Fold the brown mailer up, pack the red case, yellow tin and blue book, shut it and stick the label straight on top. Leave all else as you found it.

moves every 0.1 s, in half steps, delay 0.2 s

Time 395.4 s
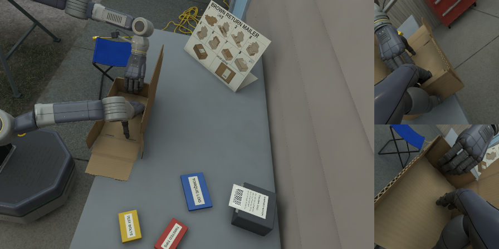C550 R481706407515599500515497599096t515488622i521600626m505607625r488607622l472604603e401654352 L474701451500600499515500599004t516451623i522432624m504432624r488432621l473431609e414656511

hold
Ri502491502
Ri502492501
hold
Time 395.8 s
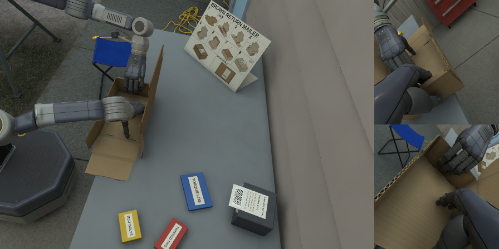C550 R481706407515599500516497599096t516488622i521599626m505607625r488607622l472604603e401654352 L474701451500600499515500599004t516451623i522432624m504432624r488432621l473431609e414656511

Ri502493501
Ri502492502
hold
Ri502491502
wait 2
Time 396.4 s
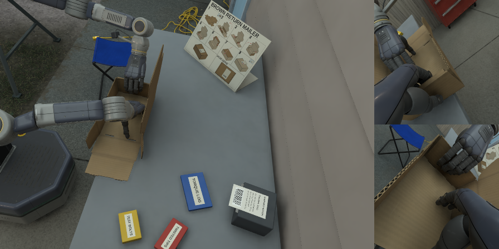C550 R481706407515599500516497599096t516488622i521600626m505607625r488607622l472604603e401654352 L474701451500600499515500599004t516451623i521432625m504432624r488432621l473431609e414656511

hold
Li499507499
hold
hold
Ri501491502
hold
Li500507498
hold
hold
Lt504472485
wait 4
L497510491t503479489i500505499m500505498
L498506489t501493497i500502500m500502500r500501500
L498502489t500501500i500499500m500499500r500499500l500499500
L496500489t500501500i500497500m500497500r500497500l500497500
Lt500501499i500496500m500496500r500495500l500496500
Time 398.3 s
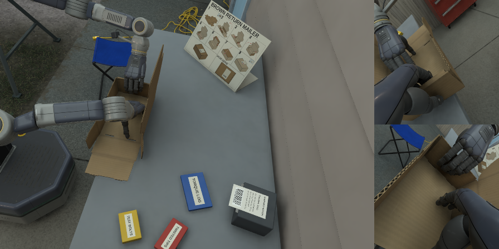C550 R481706407515599500515497599096t516488622i521600626m505607625r488607622l472604603e401654352 L474701451500600500515500599006t516453624i522433625m504433624r488432621l473432609e415656511

L499500496t500500499i500495500m500495500r500495500l500495500
L498484498t499520499i500487501m500488501r500488501l500490500
L498462500t500525499i500485501m500485501r500486501l500487500
L500450502t500530497i499489500m500489501r500490501l500491500
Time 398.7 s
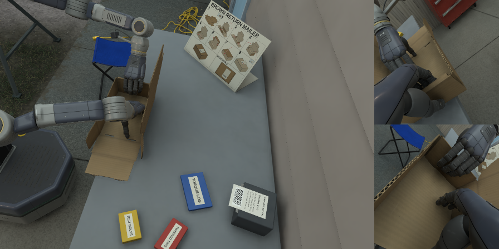C550 R481706407515599500515497599096t516489622i521600626m505607625r488607622l472604603e401654352 L474700449500600500515500599017t516460625i522428625m504428624r488427621l473427609e415656510

L500450502t500514499i499498500m500497501r500498500l500499500
Ri502491502 L501460504t500504500i499503500m500503500r500504500
L504472511i500506500m500506500r500506500
L511478518i500505500r500504500
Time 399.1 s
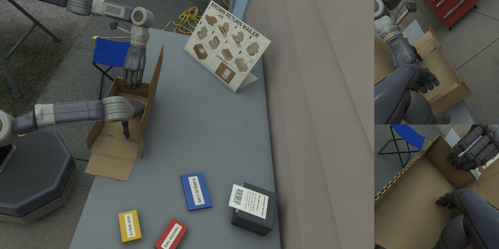C550 R481706407515599500515498599096t516489622i521600626m505607625r488607622l472604603e401654352 L474689449500600500515500599057t515487623i521416625m504416625r488416622l473417609e416652511

L514480523
L512488523
L511496520
L506510513e501494504
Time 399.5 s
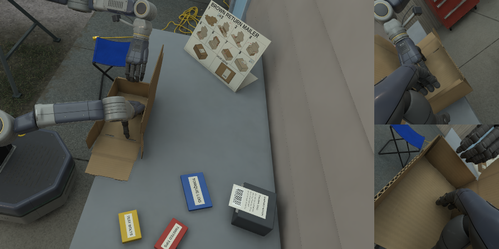C550 R481706407515599500516498599096t516489622i521600626m505607625r488607622l472604603e401654352 L476684453500600500515500599049t515485624i521421625m504421625r488421622l473419609e417649512

L503522505
L502526500
L500524498
L500526500
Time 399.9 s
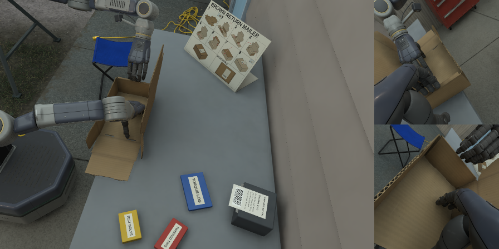C550 R481706407515599500516498599096t516489622i521600626m505607625r488607622l472604603e401654352 L477686456500600500515500599049t515485624i521422625m504421625r488421622l473419609e417648513

hold
hold
Ri502492501 Li500498501
hold
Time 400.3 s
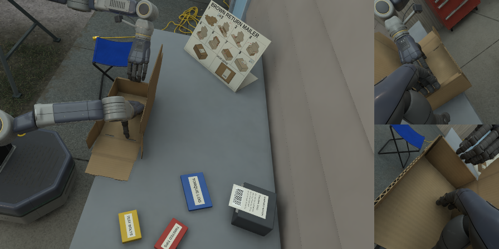C550 R480706407515599500516498599096t515489622i521600626m505607625r488607622l472604603e402654352 L477687455500600498515502599048t515485624i521423625m504422625r488421622l473419609e417649512

Li500497501m500499501
Ri502489503
Ri502488503
Ri502489503 Lm499498501
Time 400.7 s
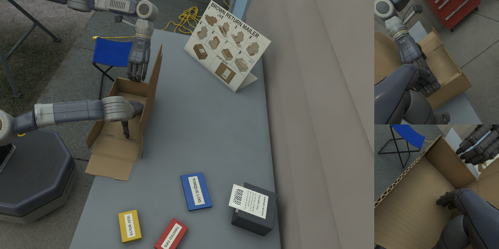C550 R480706407515599500516498599096t515489622i521601625m505607625r488607622l472604603e402654352 L477687455500600497515503599047t515485624i521423625m504422625r488421622l473419609e417649512

Ri502491501 Li500496502
Lm499498502
Ri502492501 Li500495502
Ri502490502 Li500495501
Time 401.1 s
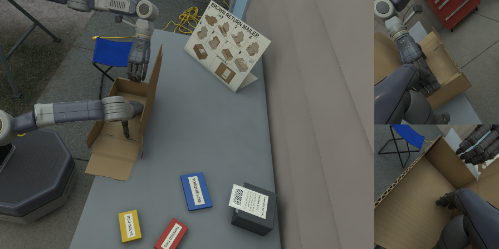C550 R480706407515599500516498599096t515489622i521600626m505607625r488607622l472604603e402654352 L477687455500600497515503599047t515485624i521423625m504422625r488421622l473419609e417649512

Ri502488503
hold
Ri502489502 Li500494500
Ri502491502
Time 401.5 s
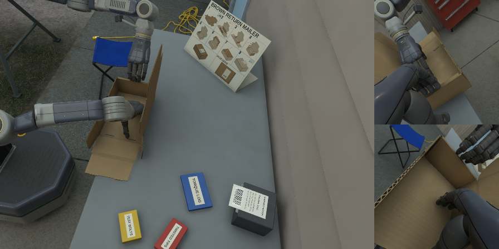C550 R480706407515599500516498599096t515489622i521600626m505607625r488607622l472604603e402654353 L477687455500600497515503599048t515485624i521423626m504422626r488421622l473419609e417649512

Lm500498500
Li500494500
hold
hold
Li500494501
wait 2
Lm501499501
hold
Ri503491501 Lm501500501
hold
Ri503491502
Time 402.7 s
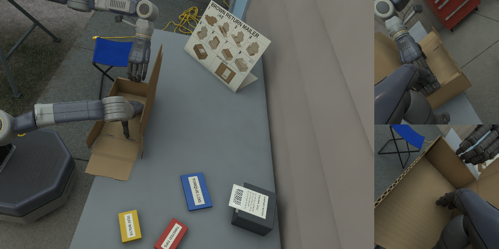C550 R480706407515599500516498599096t515489622i521600626m505607625r488607622l472604603e402654352 L477687456500600497515503599049t515485624i521422625m504421625r488421622l473419609e417649512

hold
hold
Li499493500m500500501
hold
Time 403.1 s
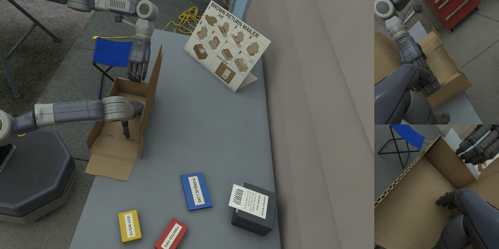C550 R481706407515599500516498599096t516489622i521600626m505607625r488607622l472604603e402654352 L477687455500600497515503599048t515485624i521422625m504421625r488421622l473419609e417649512

hold
Li499493501m500500502
hold
Ri502491502
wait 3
Li501503500
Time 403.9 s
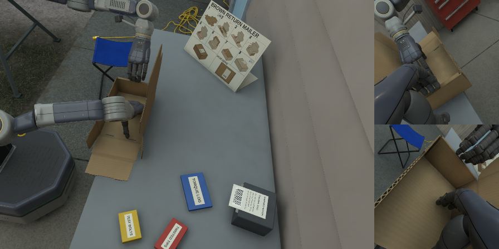C550 R481706407515599500516498599096t515489622i521600626m505607625r488607622l472604603e402654352 L477687455500600497515503599050t515485624i520418626m504422625r488421622l473419609e417649512

Li501506499
Lm499496502
Lm499496503
Li500501500
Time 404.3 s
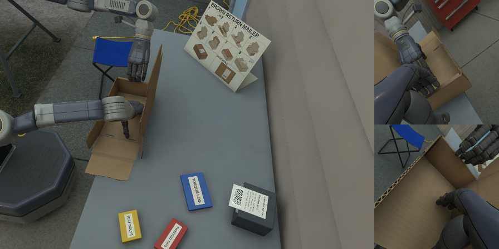C550 R481706407515599500516498599096t515489622i521600626m505607625r488607622l472604603e402654352 L477687455501600498515502599048t515485624i521420626m504424624r488421622l473419609e417649512

L501518504m499495503
L501500504m499495503
L501482504m499495503
L501472506m500496502
L500472514m501501499
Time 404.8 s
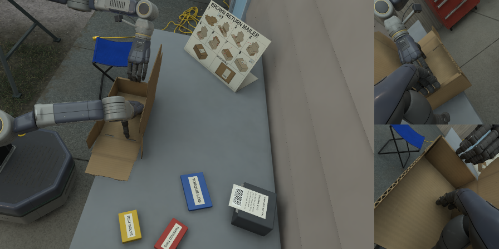C550 R481706407515599500516498599096t516489622i521600626m505607625r488607622l472604603e402654352 L477686456500600499515501599049t515485624i521422625m503420626r488421622l473419609e417649512

L499484528m501503498
L500492543
L502496567500498500500
L507494585498494502500e488490532
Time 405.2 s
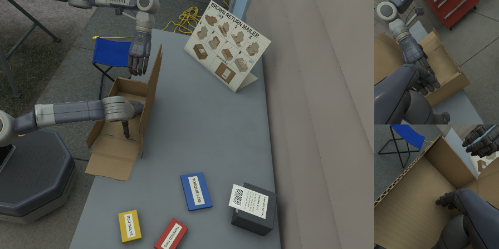C550 R481706407515599500516498599096t516489622i521600626m505607625r488607622l472604603e401654352 L478681460500600500515500599049t515485624i521422625m504421626r488421622l473419609e417646514

L514494572495484507500e491484525
L522492547492476511500
Ri501491501 L526492523490470512500
L527492507490468512500
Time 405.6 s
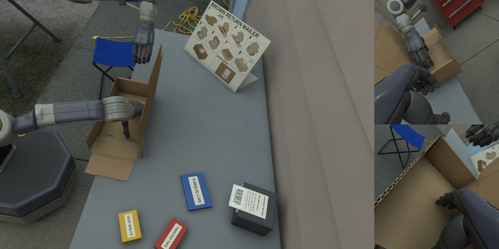C550 R481706407515599500516498599096t516489622i521600626m505607625r488607622l472604603e401654352 L480680476497600497506503600048t515485624i521422625m504421625r488421622l473419609e415645520

Ri501491502 L526492501490468512500
L524492500488468512500
Ri501491502 L524494500488468512500
L526494503489468514500
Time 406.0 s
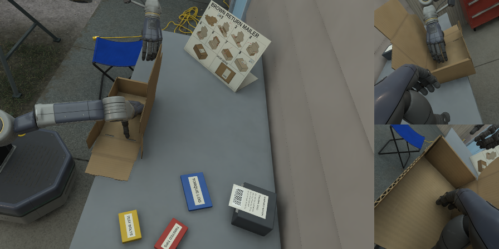C550 R481706407515599500516498599096t516489622i521600625m505607625r488607622l472604603e401654352 L485678477490599488485510598048t515485624i521422625m504421625r488421622l473419609e415643519

L526492503489468514500
Ri501491502 L524492500490468512500
Ri500490502 L524494502488468512500
L524494502488468512500
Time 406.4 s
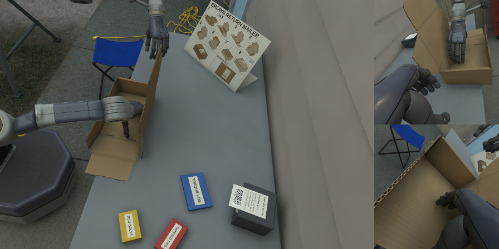C550 R481706407515599500515498599096t516489622i521600626m505607625r488607622l472604603e401654352 L490676477484596476460516590048t515485624i521422625m504421625r488421622l473419609e416643519

Ri501491502 L524494502490468512500
L524494502490468512500
L524494502490468512500e494502509
L524492500488468512500
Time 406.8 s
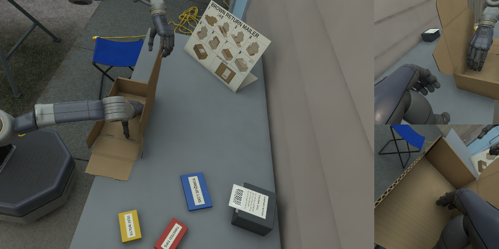C550 R481706407515599500515498599096t516489622i521600626m505607625r488607622l472604603e401654352 L496674478482591462436518574048t515485624i521422625m504421625r488421622l473419609e415645519

L524492502488468512500
L524494502490468512500
L522494500490468512500
L522492500488470512500
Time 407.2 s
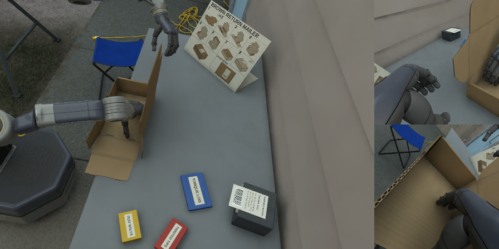C550 R481706407515599500515498599096t516489622i521600626m505607625r488607622l472604603e401654352 L501672478484585450418517555048t515485624i521422625m504421625r488421622l473419609e414646521

L524494502488468512500
L524494502490468512500
L522494500490468512500
L522492500490468512500
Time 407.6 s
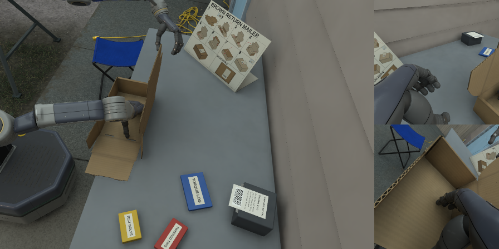C550 R481706407515599500515498599096t516489622i521600626m505607625r488607622l472604603e401654352 L507670478490579440406512532048t515485624i521422625m504421625r488421622l473419609e412648522

L522494500490468512500
L523494496490470512500e499494504
L530496481490476508500
L537496464493482507500
